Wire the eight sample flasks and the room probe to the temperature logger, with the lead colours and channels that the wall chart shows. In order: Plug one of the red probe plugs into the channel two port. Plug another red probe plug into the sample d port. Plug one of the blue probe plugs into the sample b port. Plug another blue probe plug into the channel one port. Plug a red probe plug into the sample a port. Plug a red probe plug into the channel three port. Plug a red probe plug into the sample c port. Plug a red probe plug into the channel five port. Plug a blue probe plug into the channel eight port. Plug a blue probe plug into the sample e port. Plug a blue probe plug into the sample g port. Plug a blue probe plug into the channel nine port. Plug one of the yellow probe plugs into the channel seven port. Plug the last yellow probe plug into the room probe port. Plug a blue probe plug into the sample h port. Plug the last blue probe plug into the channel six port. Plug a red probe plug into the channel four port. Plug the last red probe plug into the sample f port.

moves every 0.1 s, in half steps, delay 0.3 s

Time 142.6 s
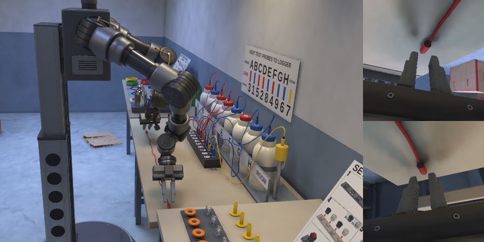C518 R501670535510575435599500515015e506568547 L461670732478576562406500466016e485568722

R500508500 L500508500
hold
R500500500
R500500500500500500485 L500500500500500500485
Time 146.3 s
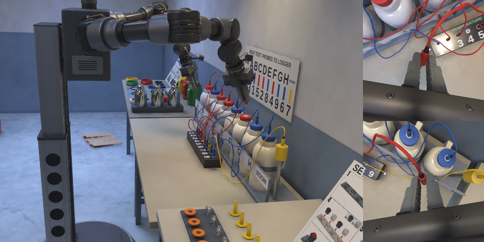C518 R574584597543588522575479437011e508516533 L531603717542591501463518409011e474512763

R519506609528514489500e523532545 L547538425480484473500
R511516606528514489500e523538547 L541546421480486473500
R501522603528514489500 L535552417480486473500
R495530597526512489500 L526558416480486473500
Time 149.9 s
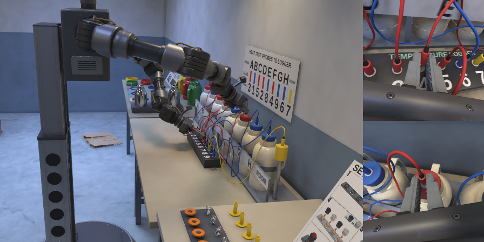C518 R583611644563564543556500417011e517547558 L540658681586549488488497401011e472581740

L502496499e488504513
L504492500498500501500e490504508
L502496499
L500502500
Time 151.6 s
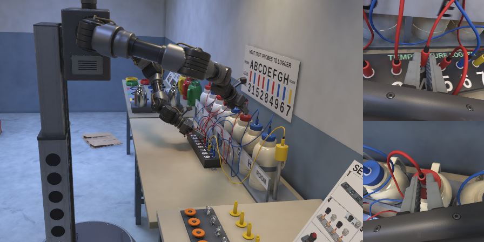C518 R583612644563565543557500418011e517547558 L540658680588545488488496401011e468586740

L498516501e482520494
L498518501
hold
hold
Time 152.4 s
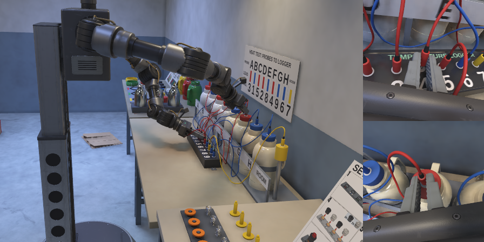C518 R583612644563564543556500417011e517547558 L540659680592538488488497401011e465591737

R503538501 L500538500
R503536501 L498540501
L498540501
L498536501
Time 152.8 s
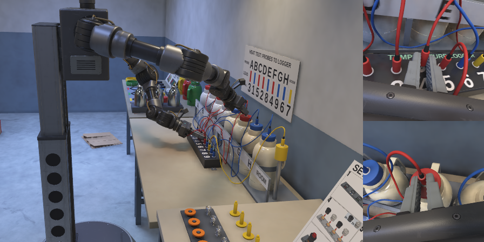C518 R583614644565563543556500417011e516549559 L540659680593536488488497401011e462594736

R503522501 L498526501
R502512499 L498516501
R502504499e504486505 L498510501
R502500499 L498506501
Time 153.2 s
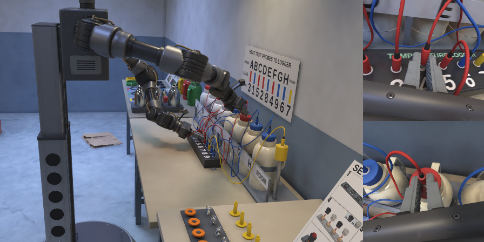C518 R583614644565563543556500417011e516549559 L540660680592536488488497401011e462594736

L498508501
hold
L498510501
R500502500
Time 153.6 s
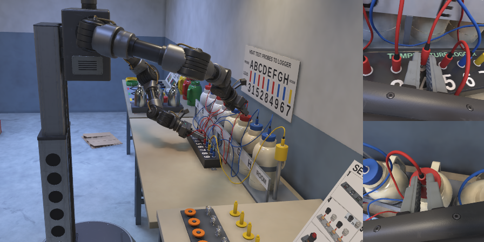C518 R583614644563565543557500418011e517547559 L540660680591539488488497401011e462593738

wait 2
R500502500501498502511
hold
R502502499498500501500
R503500501
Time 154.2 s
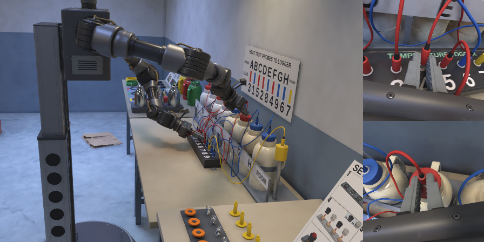C518 R583614644562565543557500418012e517547559 L540660680591539488488497401011e462593738

R497496499
R491488493
R477474481
R461460473
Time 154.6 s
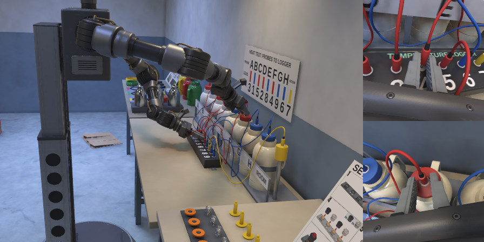C518 R583614644562565543557500418022e517547559 L540660680591539488488497401011e462593738

R452450461500500500540e489464442
R448448452500500500540e484462435
R448454441501500502540e477464429
R449464428501500502540
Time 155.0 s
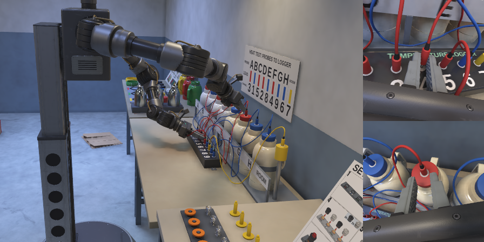C518 R575605639563565543557500418022e515542550 L540660680591538488488497401011e462594738

R450470419500500500534
R450472415
R453472418
R453472418
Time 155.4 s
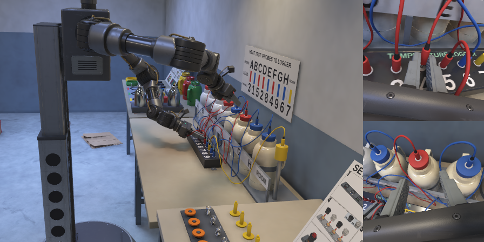C518 R563597624563565543557500418062e508536533 L540660680591538488488497401011e462594738

R461478432
R474486452
R487494473
Re492492490
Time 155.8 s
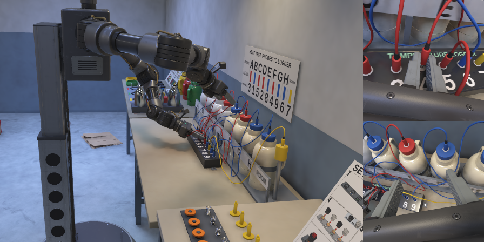C518 R553590607563565543557500418070e497533516 L540660680592538488488497401011e462594738

hold
hold
hold
hold
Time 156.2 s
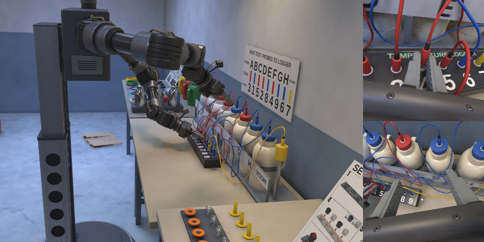C518 R552589604563565543557500418070e494531513 L540660680591538488488497401011e462594738

hold
R503502501
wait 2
L494510502
L493510503
L488510503
R500500500 L486510503
L484510502
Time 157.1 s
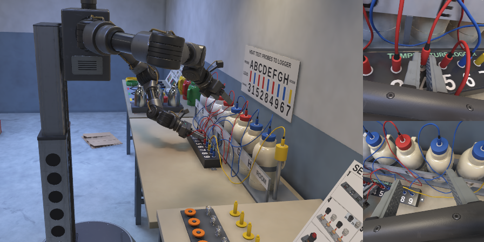C518 R552590604563565543557500418070e494532513 L540660680592538488488497401011e462594738

L482510503
hold
hold
hold
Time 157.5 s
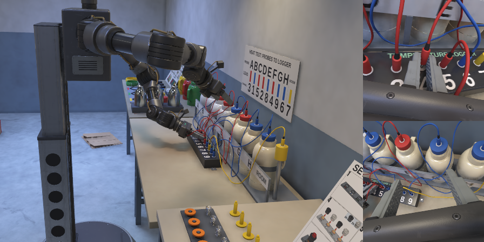C518 R552590604563565543557500418070e494532513 L540660680592538488488497401011e462594738

hold
hold
hold
hold
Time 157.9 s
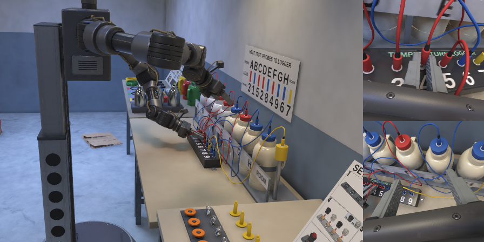C518 R552590604563565543557500418070e494532513 L539660680592538488488497401011e461594738

L486510503
L484510502
hold
L488506503
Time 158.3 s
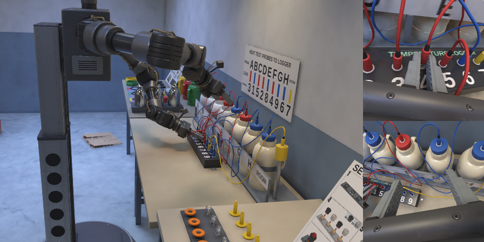C518 R552590604563565543557500418070e494532513 L539660681592538488488497401011e461594738

hold
hold
L494506502
L498506501
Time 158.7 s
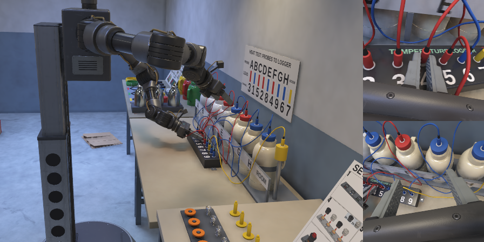C518 R552590604562565543557500418070e494532513 L538660681591539488488497401011e461594739

L503506501
L504506500
hold
L505506502
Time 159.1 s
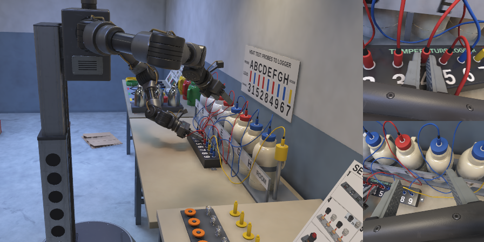C518 R552590604563565543557500418070e494532513 L538660681591539488488497401011e461594738

hold
hold
L503506501505500507500
L502506499510500513500
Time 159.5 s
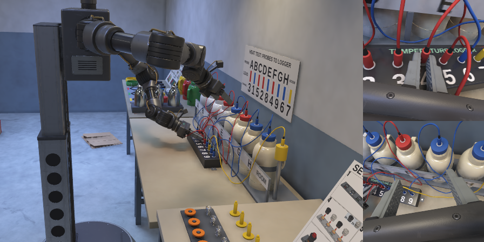C518 R552590604563565543557500418070e494532513 L538660681591540488488497401011e461594739

L502508499
L502510499502500506500
hold
hold
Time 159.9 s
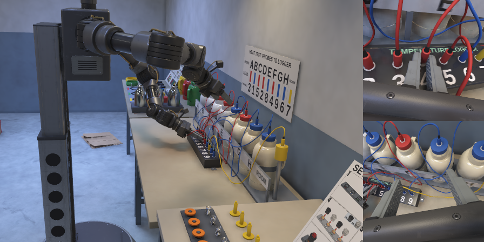C518 R552590604563565543557500418070e494532513 L538661680589545490488501401011e462592740

L502504499e506494500
L502502499501500502510
L502500499501500502506
hold
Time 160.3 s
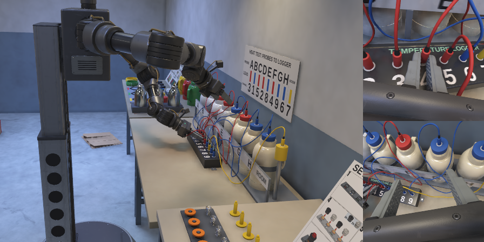C518 R552590604563565543557500418070e494532513 L538661680589545490488501401011e463592740

hold
hold
L500498500501502508500
L500496500501502519500
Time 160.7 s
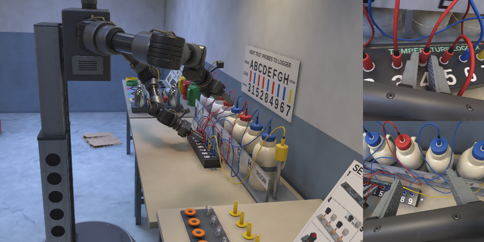C518 R552590604563565543557500418070e494532513 L539661680588546490488501401017e463591740

L503494501501500523500
L501494502502500525500
L502494499503502523500
R500500500 L500494500501502517500
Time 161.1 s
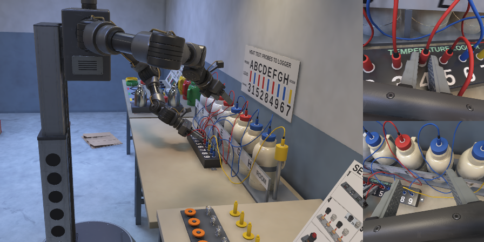C518 R552590604563565543557500418070e494532513 L539660680584554490487501401017e464588743

L500498500500500511500
hold
hold
hold
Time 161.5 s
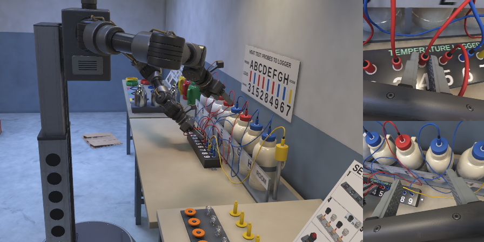C518 R552590604563565543557500418070e494532513 L539659680575565490487500401017e464586746

L499498498500500500483
hold
L500500500
hold
hold
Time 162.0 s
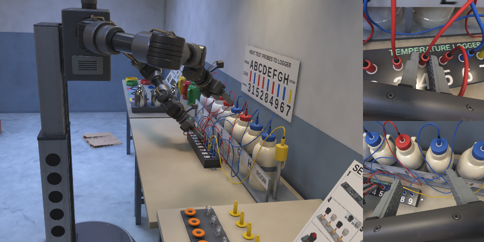C518 R552590604563565543557500418070e494532513 L539659680575566490487500401013e465586746

hold
L500508500
L500514500e504500494
L500522500
L500528500
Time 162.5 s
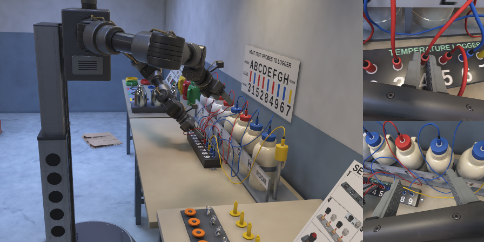C518 R552590604563565543557500418070e494532513 L539659680575566490487500401011e464586746

L500530500
L500526500
hold
L500524500
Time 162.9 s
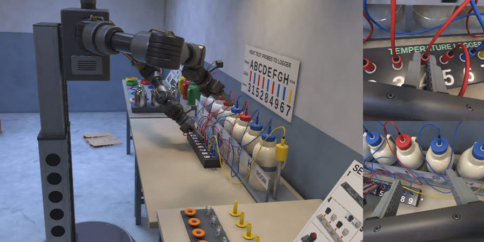C518 R551590604563565543557500418070e494532513 L539660680576564490487500401011e465587745

L498516501
L498508501
L500504500
L499500498
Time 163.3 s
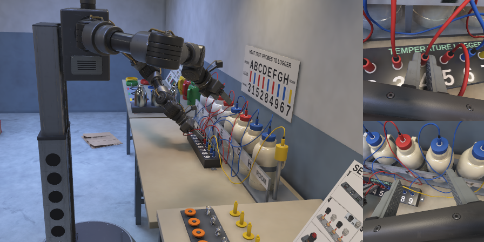C518 R551590604563565543557500418070e494532513 L539660680576564490488500401011e465587745

hold
L499502498
hold
hold
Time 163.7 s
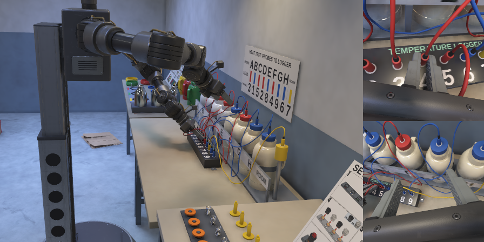C518 R552590604563565543557500418070e494532513 L539660680575566490487500401011e465587745

L497502499500502500511
hold
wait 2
L501500502
hold
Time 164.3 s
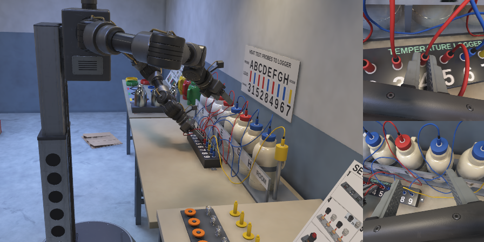C518 R552590604563565543557500418070e494532513 L539661680575565490486500401022e465587745

L496496502
L488488503
L474476504
L455462506e492482533
L445452508e491478541
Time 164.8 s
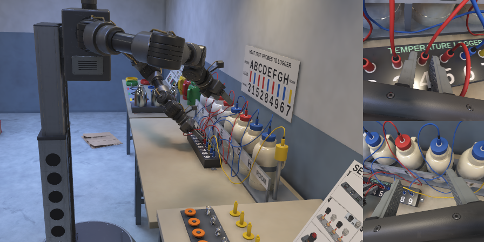C518 R552590604563565543557500418070e494532513 L538660680575566490486500401022e464586746

L441446509e489478541
L451458507e476500531
L477480501e457532516
Le442558500
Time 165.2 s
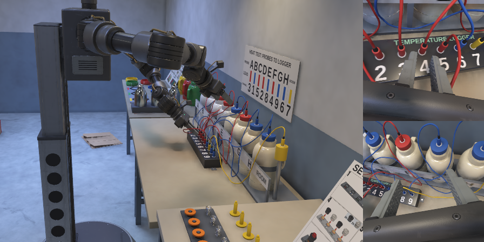C518 R552590604563565543557500418070e494532513 L529652682575566490486500401022e462582754

Le436564492
Le436562487
Le437560478
Le437558472
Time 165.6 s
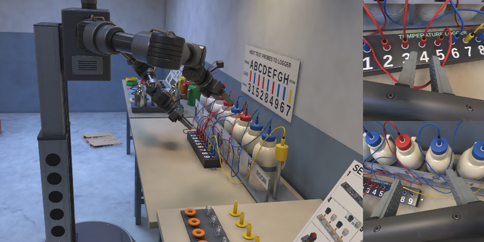C518 R552590604562565543557500418070e494532513 L524648682574566490486500401022e451592756

Le436556466
Le438556459
Le439552451
Le440548443
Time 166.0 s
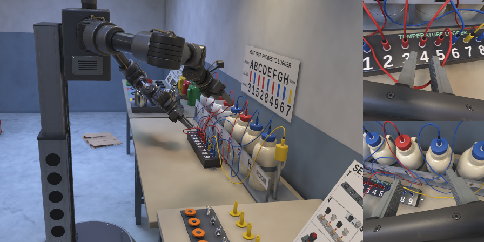C518 R552590604563565543557500418070e494532513 L524648682574566490486500401022e437605750

Le441546436
Le442542427
Le446538421
Le449532413
